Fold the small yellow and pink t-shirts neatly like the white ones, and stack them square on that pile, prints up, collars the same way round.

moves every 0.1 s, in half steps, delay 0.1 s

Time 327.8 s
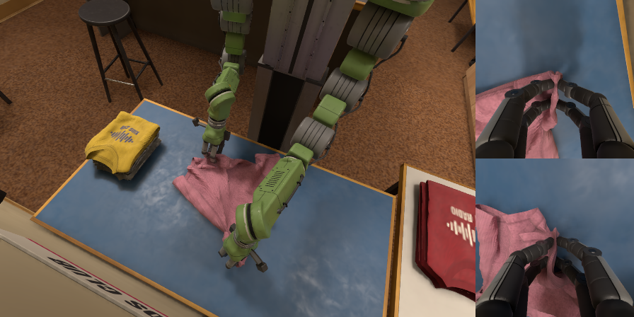C558 R494692370489596476540527588000t517493648i518509647m482502647r482485648e512652459 L515691282489599489420485442000t518509644i518493644m482490645r482506643e567633351

Rt501494499i500505499m500511500r500501498
Rt501494499i500506499m500511500
Rt500497499m500507500
Rt500499500i500502500m500502500
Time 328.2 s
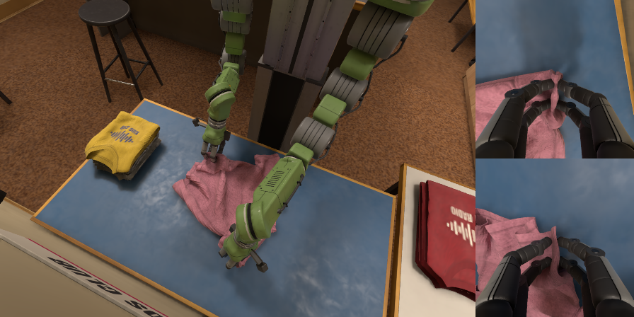C558 R494692371489596476540527588008t519487647i518512646m482512646r482488646e512652459 L515690282489599489420484442000t518509644i518493644m482490645r482506643e567633351

Rt500498500i500503500m500502500r500497500
hold
Rt500497500i500503500m500503500r500496500
Rt500496500i500504500m500504500r500496500
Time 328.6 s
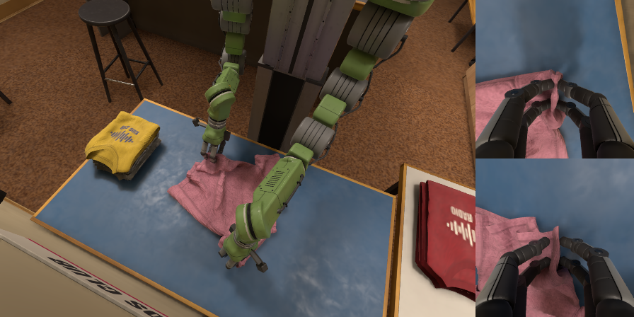C558 R494692371489596476540527588014t519485647i518515646m482515646r482485646e512652459 L515690282489599489420484442000t518509644i518493644m482490645r482506643e567633351

hold
hold
Rt500497500i500503500m500503500r500497500
Rt500497500i500503500m500503500r500496500
R500498502m500503500
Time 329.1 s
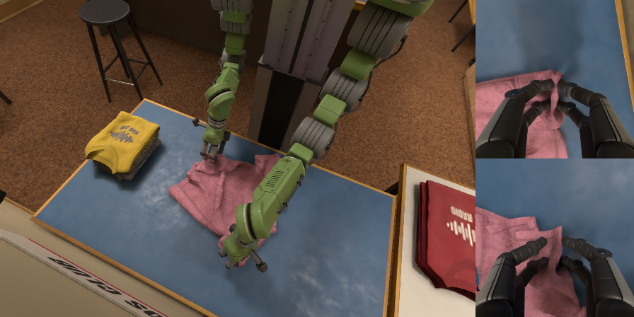C558 R494692371489596476540527588023t519480647i518519646m482519646r482481646e512652459 L515690282489599489420484442000t518509644i518493644m482490645r482506643e567633351

hold
R502496500t500497500i500503500m500503500r500497500
R502490500502500498500t500497500i500504500m500503500r500497500
R500480502i500503500
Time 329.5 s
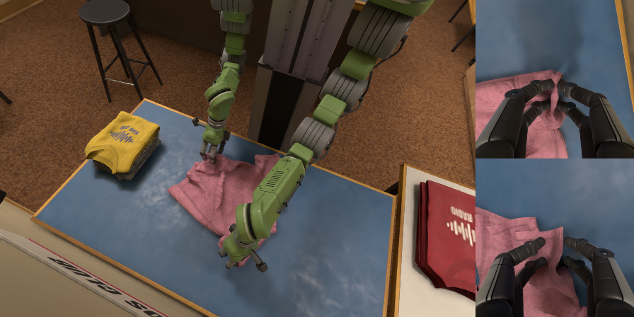C558 R493691371489596476540527588028t519478647i518522646m482522646r482477646e512652459 L515690282489599489420484442000t518509644i518493644m482490645r482506643e567633351

R497464504502500498500t500496500i500505500m500505500r500496500
R497452505504500499500t500497500i500503500m500503500
R495450505504500499500t500495500i500505500m500505500r500495500
R489456504504500499500t500498500i500502500m500502500r500497500
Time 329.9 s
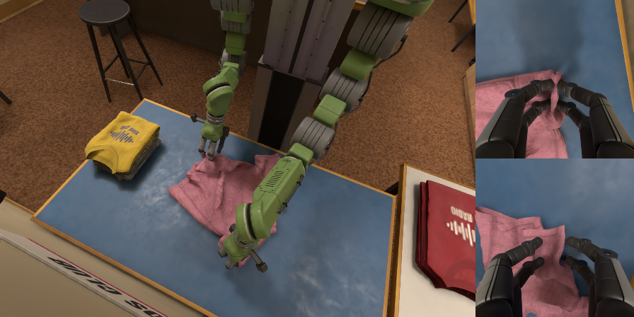C558 R493685371490597478540524588038t519473647i518527646m482527647r482473646e512651456 L515690282489599489420484442000t518509644i518493644m482490645r482506643e567633351

R476464497507500497500t500497500i500503500m500503500r500497500
R463470490507500497500t500498500i500502500m500502500r500498500
R446472483507500497500m500502500
R432476475507500497500t500499500i500502500m500502500r500498500
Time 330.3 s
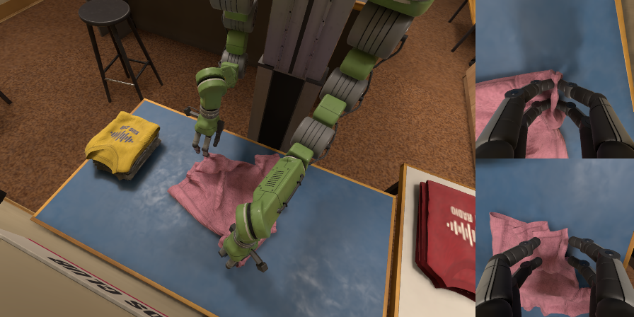C558 R488677370492598482540520589044t519470647i518530646m482530647r482470646e513648449 L515690282489599489420484442000t518509644i518493644m482490645r482506643e567633351

R417478468507500497500t500499500i500501500
R411480467506500499500e469468426 Le500502500
R420486471504500499500
R441492479502500500500
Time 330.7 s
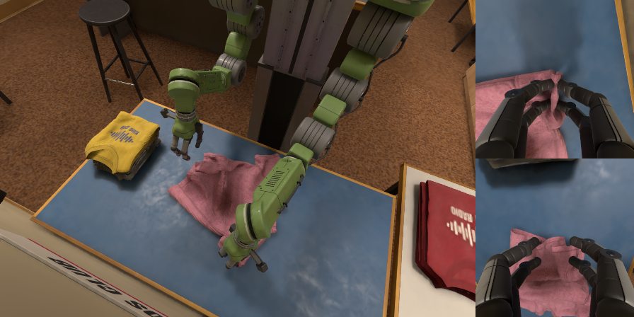C558 R471672364494599487541514590047t519469647i518531646m482531647r482468646e508643434 L515690282489599489420484442000t518509644i518493644m482490645r482506643e567634351

R470496489
R491496496500500502500
hold
hold
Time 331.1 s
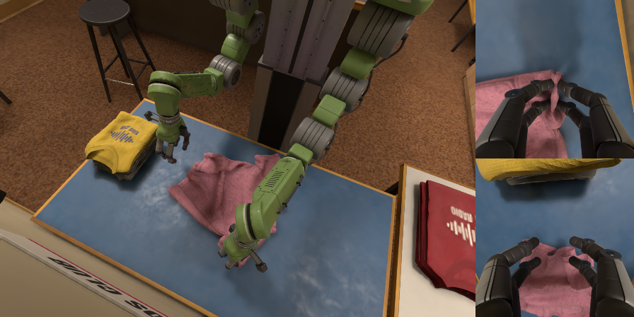C558 R463671361495599489541512590047t519468647i518531646m482532647r482468646e504641428 L515690282489599489420485442000t518509644i518493644m482490645r482506643e567634351

hold
hold
R505502487502506500500t500499500i500501500m500501500r500499500 Le496512497
R509506469502510498500t500497500i500503500m500503500r500498500e487496473 Le498514498
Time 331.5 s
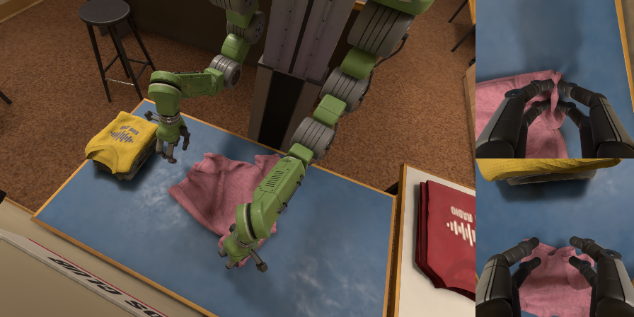C558 R463671361495599489541513590047t519468647i518531646m482532647r482468646e504641428 L515690282489599489420484442000t518509644i518493644m482490645r482506643e567634351

R513512450505516497500e484488462 Le498508498
R513514439505522497500i500503500r500497500e482490449
R513520439505524497500t500498500m500502500e481498447
R514520444505524497500t500497500i500503500m500503500r500497500 Le498494498
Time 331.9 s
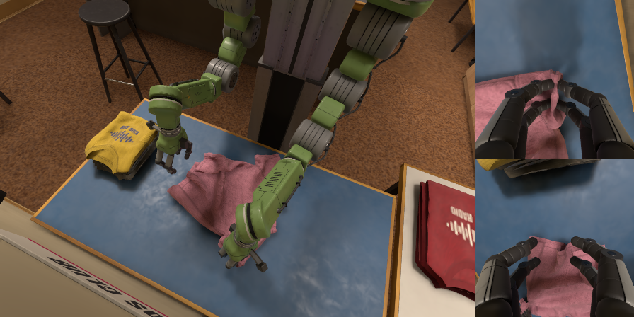C558 R465674351495600493551509585052t519466647i518534646m482534647r482466646e501639420 L515690282489599489420484442000t518509644i518493644m482490645r482506643e567636351

R512520451505524497500
R511522457505522497500
R508526463503518496500
R507528467501512496500
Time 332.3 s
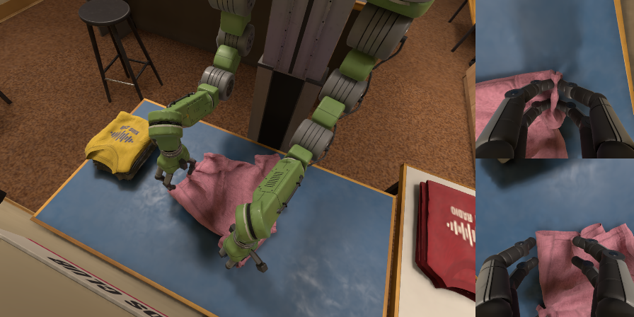C558 R467679340497600498565503576057t519463647i518536646m482536647r482464646e498639409 L515690282489599489420484442000t518509644i518493644m482490645r482506643e567635351

R507530477501508496500
R505530485502506498500
R501530494
R500528500
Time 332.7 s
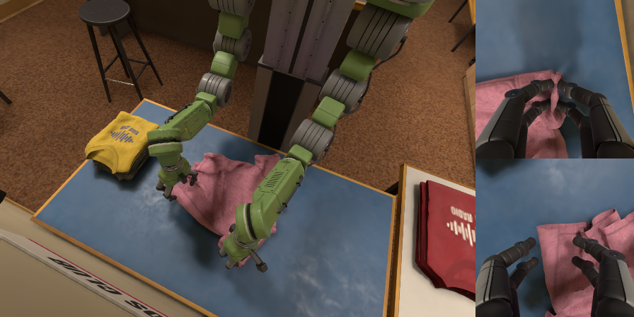C558 R468686335499600501571500570057t519463647i518537646m482537647r482464646e496641404 L515690282489599489420484442000t518509644i518493644m482490645r482506643e567635351

R502528502498500500500
R502526502
R502520502
R500514502
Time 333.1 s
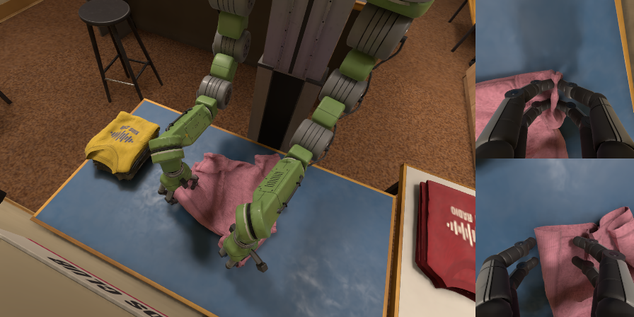C558 R468692334500600501571500570057t519463647i518537646m482537647r482464646e497644405 L515690282489599489420484442000t518509644i518493644m482490645r482506643e567635351

hold
hold
hold
hold
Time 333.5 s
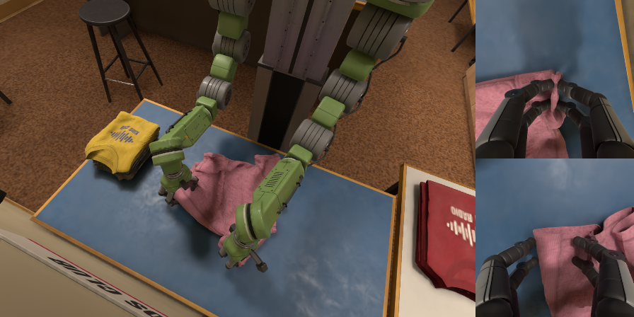C558 R468694334500600500571500570057t519463647i518537646m482537647r482464646e497645405 L515690282489599489420484442000t518509644i518493644m482490645r482506643e567635351

hold
hold
R504498503
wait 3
R498500500t500503500i500497500m500496500r500503500
R496502497t500509499i500487498m500487498r500512498
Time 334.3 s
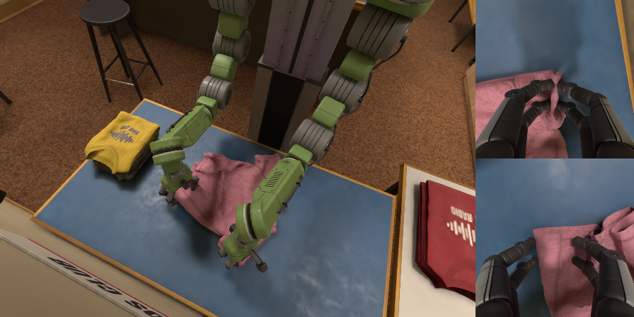C558 R468694335500600500571500570057t519463647i518537646m482537647r482464646e497645405 L515690282489599489420484442000t518509644i518493644m482490645r482506643e567635351

R496502497t500518496i500474494m500474494r500526494
R498502498t500527492i500463487m500463487r500537487
R498500498i500472490m500472490r500528490
R498498498t500511497i500487496m500487496r500513496
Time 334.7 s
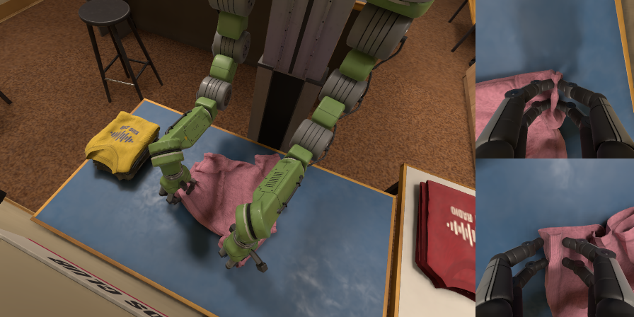C558 R467695334500600500571500570016t519481643i518513641m482513641r482487641e496645404 L515690282489599489420484442000t518509644i518493644m482490645r482506643e567635351

R496498499t500499502i500502503m500498501r500502501
R496500499t500493504i500512506m500508504r500492504
R498500498t500487505i500520508m500516506r500484506
R498498498t500490504i500516506
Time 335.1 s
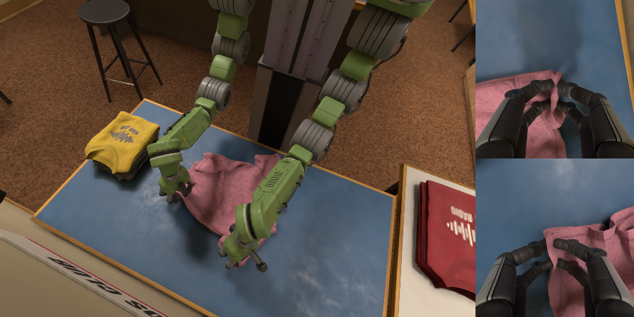C558 R467695333500600500571500570004t519486643i518507641m482509642r482491641e496644404 L515690282489599489420484442000t518509644i518493644m482490645r482506643e567635351

R498498498i500510503m500509503r500491503
R496498497t500501501i500501501m500501501r500499501
R496498497t500503499i500494499m500494499r500506499
R498498498t500509497i500486496m500486496r500513496
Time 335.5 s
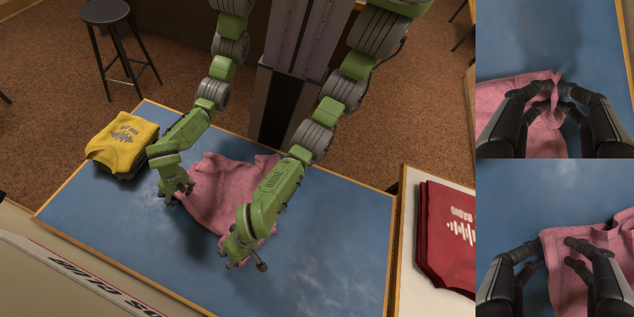C558 R466695332500600500571500570030t519477647i518523647m482523647r482477647e495644403 L515690282489599489420484442000t518509644i518493644m482490645r482506643e567635351

R498498498t500516494i500476491m500476491r500523491
R498498498t500520492i500472486m500472486r500528487
R496498499t500517493i500477488m500477488r500523489
R496498499t500512495i500484492m500482491r500518492
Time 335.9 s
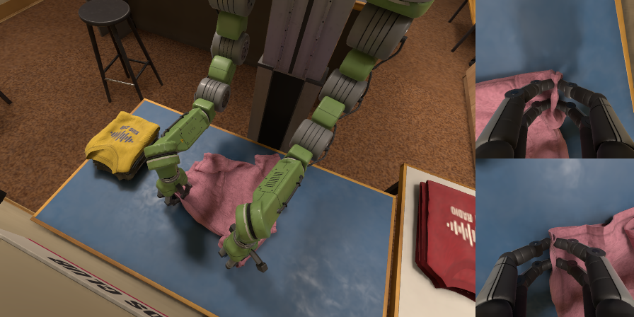C558 R465695331500600500571500570000t519489643i518505641m482507642r482492642e495644402 L515690282489599489420484442000t518509644i518493644m482490645r482506643e567635351

R498498498t500511496i500484493m500482492
R498500498t500514494i500480490m500478489r500521490
R496500497t500518491i500476486m500474485r500525486
R496498497t500519490i500474484m500472483r500527484
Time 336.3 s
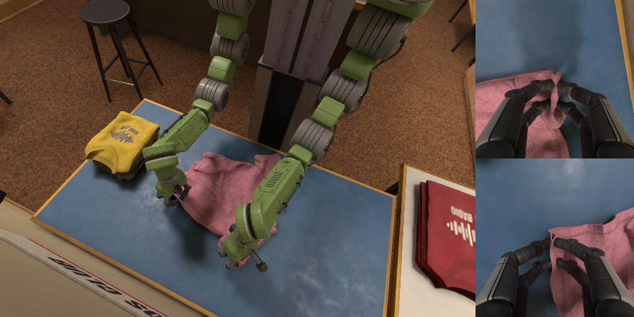C558 R464695330500600500571500570000t519490644i518506642m482508643r482492643e494643401 L515690282489599489420484442000t518509644i518493644m482490645r482506643e567635351

R496498497t500520490i500473484m500471483r500528484
Ri500473483r500528483
R498498500t500520489m500471482
R496496497i500472483m500470482r500529483
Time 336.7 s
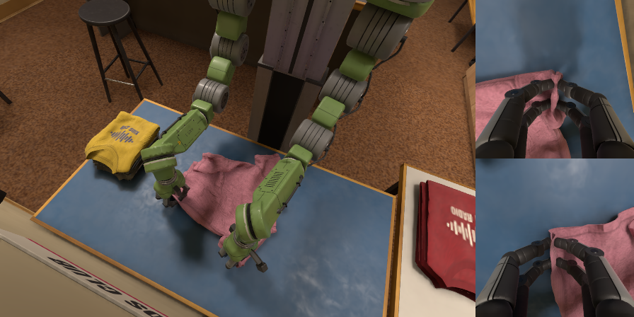C558 R463695330500600500571500570000t519490644i518506643m482507643r482492643e494643400 L515690282489599489420484442000t518509644i518493644m482490645r482506643e567635351

Rt500521489
Ri500472482r500529482
Rm500470481r500530482
Ri500471482
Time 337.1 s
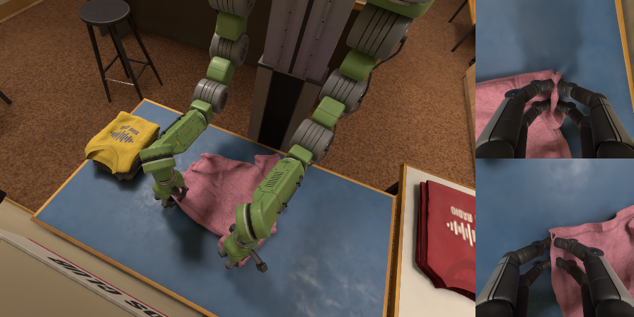C558 R463694329500600500571500570000t519491644i518506643m482507644r482492644e493643399 L515690282489599489420484442000t518509644i518493644m482490645r482506643e567635351

hold
Rr500530481
hold
R498494500498496502500
R495486495498492502500 L502498500502498500500
R492480488495490503500 L502496498502496498500
R489476483493486505500 L501496496504496499500
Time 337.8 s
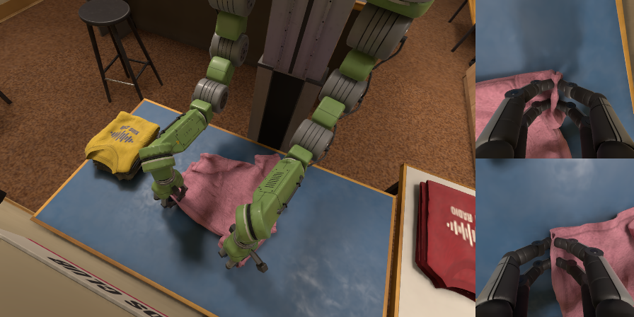C558 R462693328499600499568502573000t519490644i518506643m482507644r482492644e493642399 L515690282489599490420485442000t518509644i518493644m482490645r482506643e567635351

R489482483492484507500 L501496496502496500500
R488488481492484507500 L503496496502496502500
R488494479493484505500 L503496496500496502500
R487494477493484505500 L501496496500496502500
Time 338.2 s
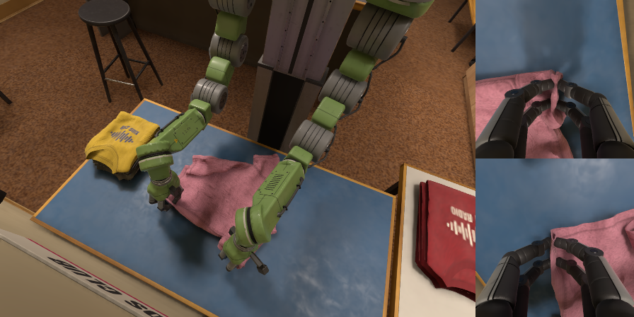C558 R459690324495600493560508580000t519490644i518506643m482507644r482492644e493642398 L515690281489599491422486439000t518509644i518493644m482490645r482506643e567634349

R487496477493482505500 L501496496498496502500
R487498477493484503500 L501496496498496502500
R487498473493484503500 L499498496
R487498473493484505500 L499498496500496502500
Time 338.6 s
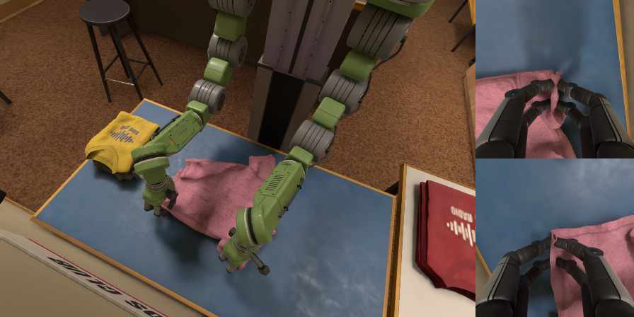C558 R456690318494599488549513586000t519490644i518506643m482507644r482492644e491641396 L515689280488599490424484437000t518509644i518493644m482490645r482506643e567634349

R490498478495486505500 L501498496
R493496484495490503500 L502498498498498502500
R498498491
L502498502
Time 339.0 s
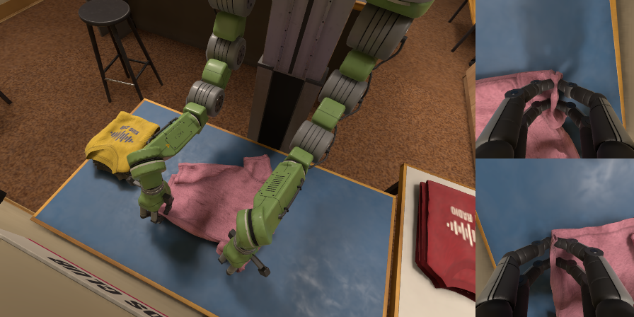C558 R454689313493599485541517590000t519490644i518506643m482507644r482492644e490640393 L515690278487599489425483436000t518509644i518493644m482490645r482506643e567634349

hold
hold
hold
R501490504 L501486504500496502500
R503480507498498502500 L504474509499492504500
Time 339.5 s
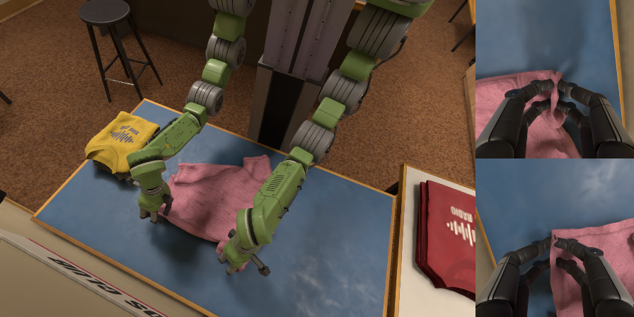C558 R454690313493598484541517590000t519490644i518506643m482507644r482492644e490640393 L514689278487599489425483436000t518509644i518493644m482490645r482506643e567634349

R506470511495498503500 L507460514497488504500
R509466516493500503500 L510454519495484503500
R508466518493500503500 L510452522495482505500
R508472520495500503500 L511460527497482505500
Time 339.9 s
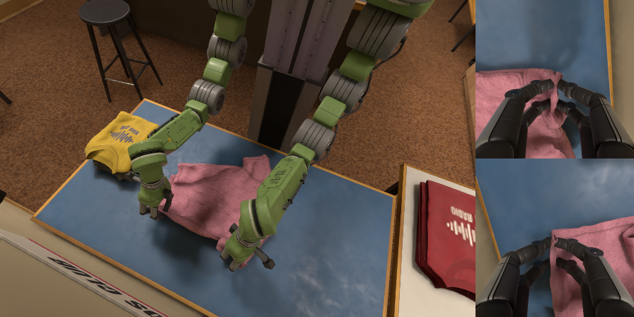C558 R454684315492598481540521589000t519490644i518506643m482507644r482492644e491640396 L515682281486598485431480430000t518509644i518493644m482490645r482506643e569635352

R508478520496500501500 L512468529497482505500
R510482522493500503500 L514474530495480503500
R513486527493500503500 L517478536493480503500
R516488532493500503500 L520480543493478505500
